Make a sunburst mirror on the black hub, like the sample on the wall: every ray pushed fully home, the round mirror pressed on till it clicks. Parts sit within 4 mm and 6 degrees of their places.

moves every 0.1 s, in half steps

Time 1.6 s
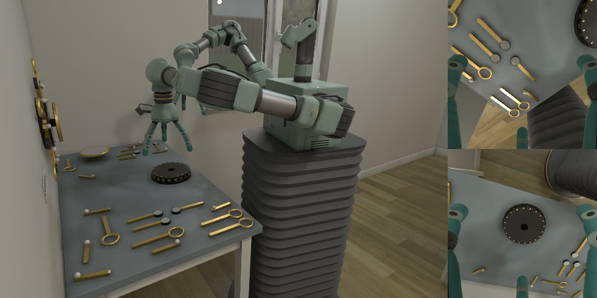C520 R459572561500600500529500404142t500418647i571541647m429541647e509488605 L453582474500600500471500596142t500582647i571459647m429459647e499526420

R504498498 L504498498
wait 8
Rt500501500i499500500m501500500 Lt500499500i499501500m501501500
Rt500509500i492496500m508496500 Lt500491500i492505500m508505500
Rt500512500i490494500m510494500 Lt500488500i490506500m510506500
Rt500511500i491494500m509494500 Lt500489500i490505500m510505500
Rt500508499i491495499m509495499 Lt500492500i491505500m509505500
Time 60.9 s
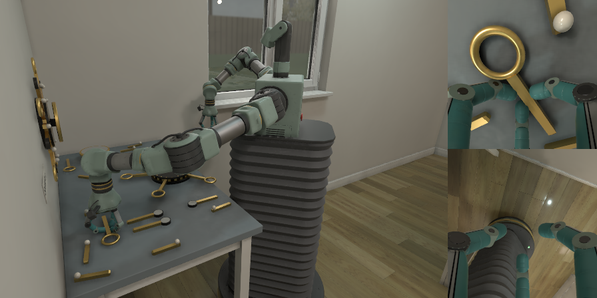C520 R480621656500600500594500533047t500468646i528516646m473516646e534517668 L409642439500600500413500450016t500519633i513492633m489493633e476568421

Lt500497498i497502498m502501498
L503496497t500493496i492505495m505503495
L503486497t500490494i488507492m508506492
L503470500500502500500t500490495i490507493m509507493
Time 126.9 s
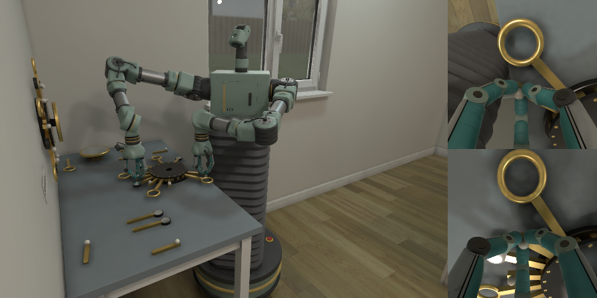C520 R408634523501600501582498558008t500491646i510505646m487508646e384527569 L477634534499600501440501420009t500507645i513493647m489491646e540576503

R521498513 L478496504t499489494i480510488m518511488
R516498509 L486496504
L492496503t499489494i478509487m516513488
R510496506 Lt499489494i477507487m515515489
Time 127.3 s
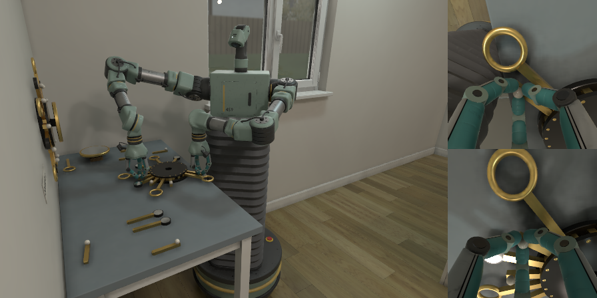C520 R410634524501600501582499558008t500490646i511504646m488507645e384527569 L474634535499600501440501420010t500508646i514494647m491488645e538576504

hold
Lm514516489
Ri479497489
Li476506487m513517489
hold
L495496503
L489496504i476505487m513519489
L483496504
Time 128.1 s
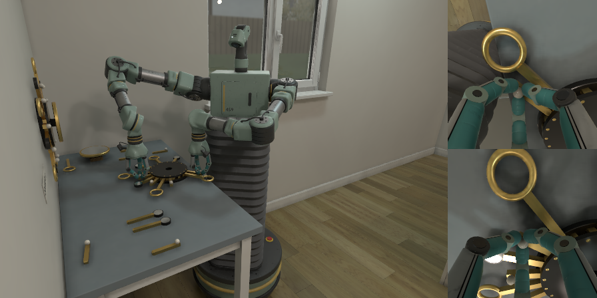C520 R410634524501600501582499558008t500489646i511504646m488507645e384527569 L474634535500600501440501420010t500507646i514494647m491488645e537576504

Rm518489488 L480498504
L479498503i474504486m512521489
L476496503
R510498506 L475496502t500489493i478511487m513516490
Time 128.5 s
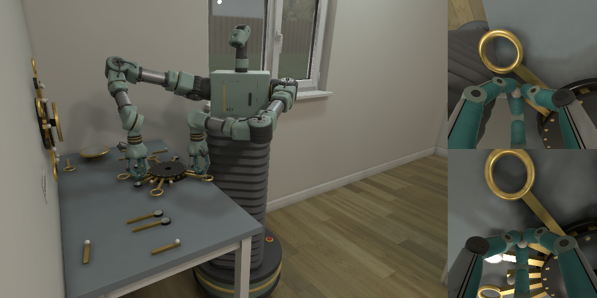C520 R410634524500600500582499558008t500488646i511503646m488506645e384527569 L472634535500600502440502420010t500506645i516492647m492486645e536575505

L473496500
L476496500
Ri478500489m517489488
L484496500t500495497
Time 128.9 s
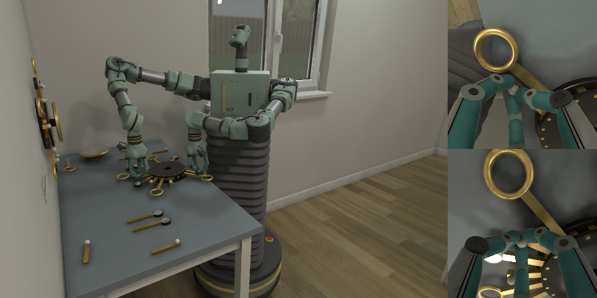C520 R410634524500600500582499558008t500488647i511503646m488505645e384527569 L471634536501600502440502420010t500499640i521492648m496485644e534575506

hold
Lt500497499
Rt500518491i481496489m516491489
L489496498
Ri481495489m515492490 L499496499
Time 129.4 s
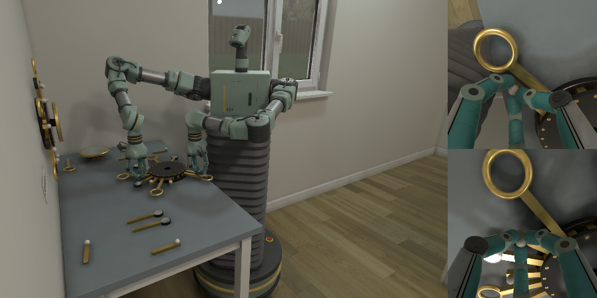C520 R410634524500600501582499558009t500487647i510506646m488504645e384527569 L470634536501600501440502420010t500498641i521492648m496485644e534575506

L508496499
L520498499
L527498497
Ri482493489m515492490 L524498497t500496497m510516490
